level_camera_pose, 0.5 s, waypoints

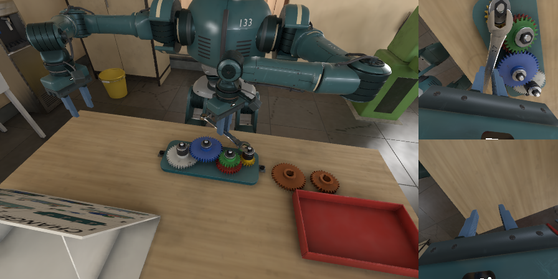R -388 382 526, 0 100 0, -40 1 -92, 46. L 57 423 488, -1 100 1, -75 0 -66, 17. Base. Camera 502, 2 69 72, 100 -3 0
R403596381500600500460501408046 L514606372499600501425500434017 B500500500

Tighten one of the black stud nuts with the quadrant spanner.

R403595381500600501460501408046 L517606372500600501421500439000
